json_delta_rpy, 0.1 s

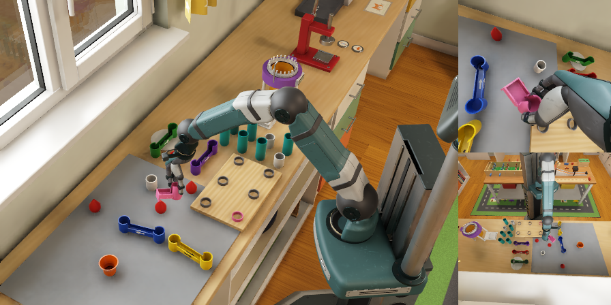R 549 -253 128, -8 48 -88, 38 -80 -47, 30, tips 15 20 124, 22 67 125, 3 63 125. Base. Camera 586 1062 1573, -11 -71 -70, -99 10 5

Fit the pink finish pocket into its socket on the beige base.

{"arm": {"position": {"x": -22.7, "y": 6.2, "z": -1.0}, "rotation": {"roll": -2.0, "pitch": -0.6, "yaw": 5.4}, "grip": 0.16}}
